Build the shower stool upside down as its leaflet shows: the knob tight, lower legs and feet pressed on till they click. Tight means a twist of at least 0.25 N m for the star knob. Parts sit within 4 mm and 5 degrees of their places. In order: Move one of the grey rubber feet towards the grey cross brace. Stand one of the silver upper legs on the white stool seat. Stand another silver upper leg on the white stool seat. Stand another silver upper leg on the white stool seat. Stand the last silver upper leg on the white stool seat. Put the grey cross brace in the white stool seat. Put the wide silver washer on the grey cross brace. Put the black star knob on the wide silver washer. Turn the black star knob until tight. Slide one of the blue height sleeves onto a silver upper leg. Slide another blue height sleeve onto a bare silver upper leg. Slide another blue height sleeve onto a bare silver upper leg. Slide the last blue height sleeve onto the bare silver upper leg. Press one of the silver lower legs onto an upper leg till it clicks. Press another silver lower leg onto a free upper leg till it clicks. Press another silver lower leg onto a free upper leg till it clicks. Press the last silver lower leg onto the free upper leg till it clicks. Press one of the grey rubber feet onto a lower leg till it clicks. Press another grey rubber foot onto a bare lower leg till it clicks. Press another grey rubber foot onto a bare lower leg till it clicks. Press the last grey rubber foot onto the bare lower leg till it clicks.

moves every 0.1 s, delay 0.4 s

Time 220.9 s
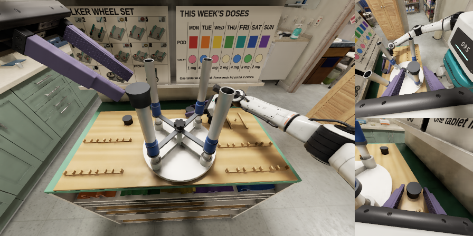C544 R517618385427558536545500590064e595564292 L476532304571570504506500400064e377518258 E497544

R500499500500500500490 L500500500
R500499500500500500490
R500500500500500500490
hold
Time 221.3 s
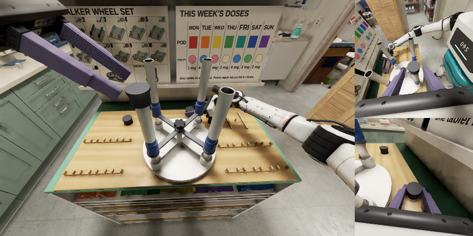C544 R517618385427557537545500589047e595565292 L476531304571570504506500400064e377518258 E497544

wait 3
R500497500 L497501502500499499500
R501492500 L492504504500498500500
R504481497500498500500 L484512510500495500500
R508471494500496500500e513482499 L477522517500491500500
R513462491500495500500 L474531523500489500500
R517457488500494500500 L475536526500488500500
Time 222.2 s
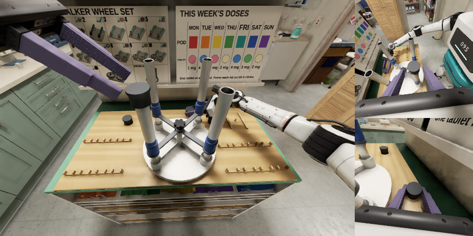C544 R517617385427557537545500589047e595564292 L475532305572570505507500400064e376519257 E497544

R519456487499494500500 L477539527500487500500
R519455488499494500500 L478540527501486500500
R519454489500494500500 L479540528501485501500
R518454490500495500500 L479540529500484501500e495507489
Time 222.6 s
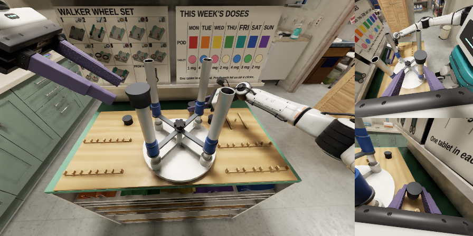C544 R521604382425557533540500592047e603556291 L465543313570570515521500402064e372526251 E497544

R516453491500495500500 L479540529500483500500
R514452492500494500500 L478540529500482500500
R511451492499494500500 L478540529500482500500
R508451493499494500500 L478540529501483500500
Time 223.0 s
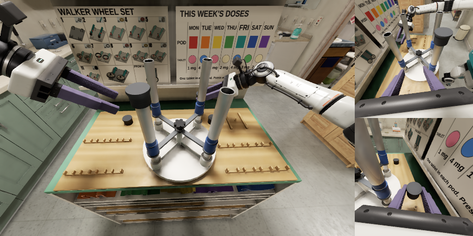C544 R530584377423558526532500595047e609547289 L456560325565570530541500409064e369531246 E497544

R504451492500494500500 L478540528501483500500
R500451491500494500500 L478541528500483500500
R495452489500493500500 L479541528500483501500
R490454486500492500500 L481541528500484501500
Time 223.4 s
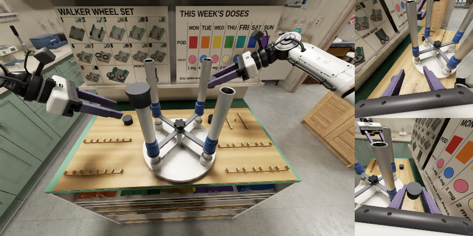C544 R536562373421558519524500597047e608538290 L446578338556569545564500423064e368535244 E497544

R484458480500492500500 L485538527501485500500e507505518
R480465476500492500500 L490533524501487500500
R479478474500491500500 L495520517501491500500
R480491475500491500500 L498511510500495500500
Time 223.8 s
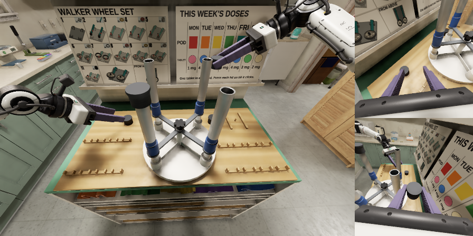C544 R535541369419558511514500599047e602528293 L437596350542570558581500441064e370539249 E497544

R486501482500493501500e502500499 L500504505
R492507489500495501500
R497506495 L500500500
R499504498499498500500
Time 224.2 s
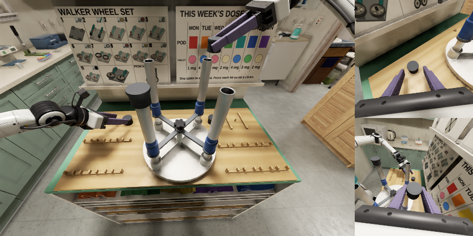C544 R527528359419558502503500600047e600523293 L433608358533569564589500454064e372541254 E497544

hold
R499501500500500500500
hold
hold
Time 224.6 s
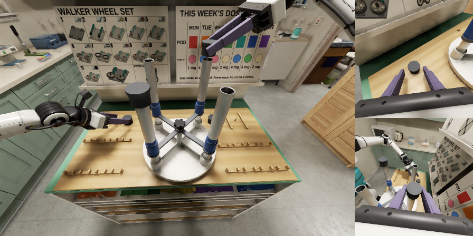C544 R523530354418558496495500600047e600524293 L433609360532569564589500455064e373541255 E497544

hold
hold
R500501500
R500503500
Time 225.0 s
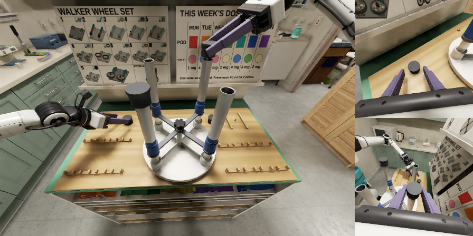C544 R523530354418558495494500600047e600524293 L433609360532569564589500455064e373541255 E497544

R501506500
R501508499
R500508499
R500508500
R500510501
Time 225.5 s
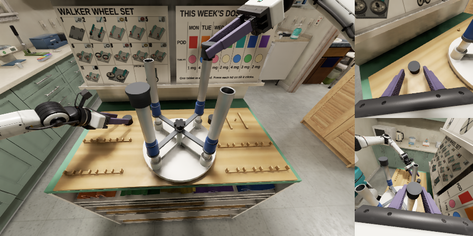C544 R523532354418558495494500600047e601525293 L433609360532569564589500455064e373541255 E497544

R500511500
R500510500
R500510500
R500507500
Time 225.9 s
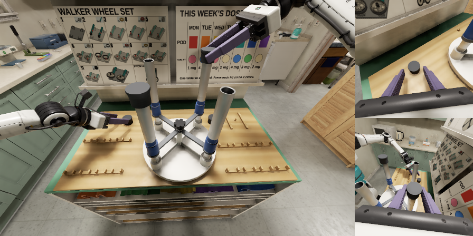C544 R523536354418558495494500600047e602527293 L433609360532569564589500455064e373541255 E497544

R500506500500500500500
hold
hold
R500503501
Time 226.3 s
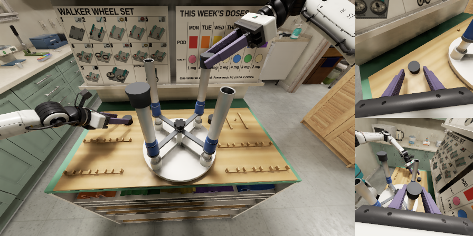C544 R523539354418557495494500600047e603529292 L433609360532569564589500455064e373541256 E497544

R500500501
hold
hold
R500500500500500499517
hold
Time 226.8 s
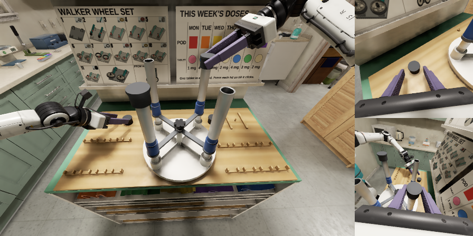C544 R523539354418557495494500600047e603529292 L433609360532569564589500455064e373541256 E497544

hold
hold
R500500500500500500500
hold
R501499500
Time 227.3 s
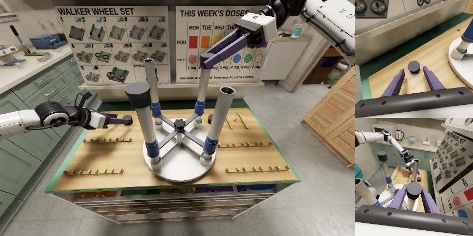C544 R523539353418557495494500600047e603529292 L433609360532569564589500455064e373541255 E497544

R502498500 L501503502
R504497500 L503507506
R509494501 L506513511
R515490501 L508517515
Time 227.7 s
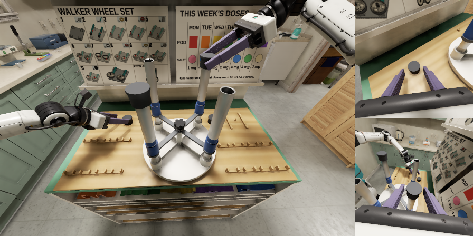C544 R523539353418557495494500600064e603529292 L433609360532569564589500455064e373541255 E497544

R517488501 L507515515
R516489501 L505512511500499500460
R511492500 L503508507500499500460
R506496500 L502505504500500500460
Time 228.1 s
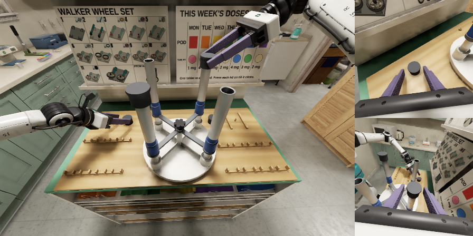C544 R526536354418557495494500600064e604528292 L435613363532569564589500455064e376543261 E497544

L501502502500500500460
L500501501500500500490
L500501501500500500490
L500501501500500500490
